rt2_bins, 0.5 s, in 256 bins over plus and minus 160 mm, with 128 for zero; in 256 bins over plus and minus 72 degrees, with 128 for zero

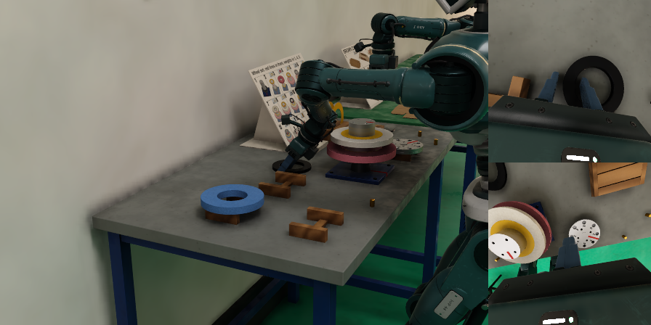R 353 -307 212, 1 0 -100, -1 -100 0, 0. L 556 -47 16, 58 0 -82, 0 -100 0, 41. Base. Camera -205 1558 620, 47 -83 -31, -88 -48 -3

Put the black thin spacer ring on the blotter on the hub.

0 159 148 104 128 128 128 255 128 130 151 128 131 128 160 128 128 128
